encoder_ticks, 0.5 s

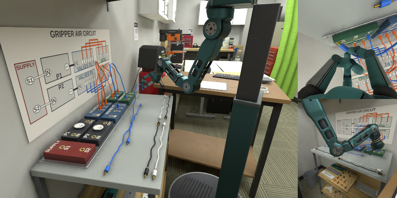R joints 16 15 108 -3 -93 -77, 575 -55 964, 66 42 -62, 8 79 61, 15, tips 0 29 105, 9 5 150, -7 4 149. Torso joints 726. Base. Camera -162 966 1350, 52 -78 -36, -83 -56 0
2224,2216,3274,2012,989,1177,15,0,29,105,9,5,150,-7,4,149,726,0,0,2048

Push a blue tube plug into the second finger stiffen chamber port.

2197,2241,3201,2152,976,1509,14,0,29,105,-4,-2,142,11,-7,135,726,0,0,2048
